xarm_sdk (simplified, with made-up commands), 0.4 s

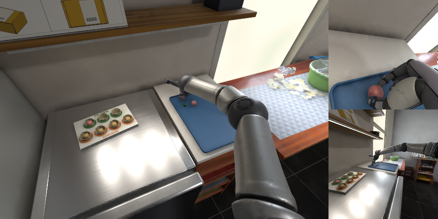R 678 -365 27, 21 14 -97, 55 -84 0, 12, tips 13 22 104, 13 56 105, 5 37 59, -9 34 52. Base. Camera 126 -33 563, 65 -27 -71, -38 -92 0
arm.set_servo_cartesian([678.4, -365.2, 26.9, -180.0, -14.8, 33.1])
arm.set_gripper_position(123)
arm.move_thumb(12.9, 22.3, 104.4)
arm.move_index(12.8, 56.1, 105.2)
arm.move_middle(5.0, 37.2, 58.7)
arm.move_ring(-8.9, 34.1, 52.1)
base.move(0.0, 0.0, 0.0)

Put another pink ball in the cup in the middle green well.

arm.set_servo_cartesian([678.7, -337.6, 68.8, -179.8, -14.8, 34.6])
arm.set_gripper_position(0)
arm.move_thumb(13.0, 25.2, 104.0)
arm.move_index(13.0, 53.0, 104.6)
arm.move_middle(4.9, 37.0, 59.0)
arm.move_ring(-8.9, 34.1, 52.4)
base.move(-0.1, -0.1, 0.0)
